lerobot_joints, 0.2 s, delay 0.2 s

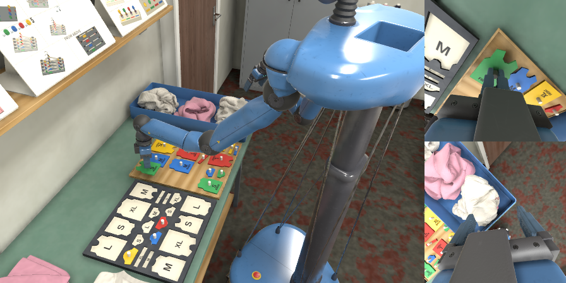R joints 12 10 125 0 -110 0, 517 -308 227, 41 -9 -91, -21 -98 0, 94. L joints 15 33 60 0 -94 38, 613 353 57, 0 0 -100, 80 -61 0, 11. Torso joints 717. Base. Camera -355 1058 1105, 51 -60 -62, -75 -66 2
{"right_j1.pos": 12.0, "right_j2.pos": 10.4, "right_j3.pos": 124.7, "right_j4.pos": 0.1, "right_j5.pos": -110.1, "right_j6.pos": 0.0, "right_grip.pos": 100, "left_j1.pos": 14.6, "left_j2.pos": 33.5, "left_j3.pos": 60.0, "left_j4.pos": 0.1, "left_j5.pos": -93.5, "left_j6.pos": 38.2, "left_grip.pos": 12, "t1.pos": 716.9, "forward.pos": 0.0, "left.pos": 0.0, "turn_left.pos": 0.0}

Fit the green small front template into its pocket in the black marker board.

{"right_j1.pos": 12.0, "right_j2.pos": 10.4, "right_j3.pos": 124.8, "right_j4.pos": 0.1, "right_j5.pos": -110.2, "right_j6.pos": 0.0, "right_grip.pos": 100, "left_j1.pos": 17.3, "left_j2.pos": 25.5, "left_j3.pos": 76.2, "left_j4.pos": 0.1, "left_j5.pos": -101.9, "left_j6.pos": 35.5, "left_grip.pos": 0, "t1.pos": 716.9, "forward.pos": 0.0, "left.pos": 0.0, "turn_left.pos": 0.0}
